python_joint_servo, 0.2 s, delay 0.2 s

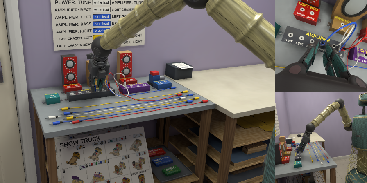R joints 131 -12 -10 77 -4 -33 40, 987 -227 64, 39 -27 -88, -52 -85 2, 24. Torso joints 526. Base. Camera 131 739 503, 51 -79 -34, -83 -55 3
arm.servo_j([2.292, -0.212, -0.173, 1.339, -0.076, -0.572, 0.699])
arm.gripper.move(0.024)
torso.move(0.526)
base.move(0.000, 0.000, 0.000)

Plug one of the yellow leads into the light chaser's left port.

arm.servo_j([2.386, -0.197, -0.122, 1.346, -0.098, -0.729, 0.597])
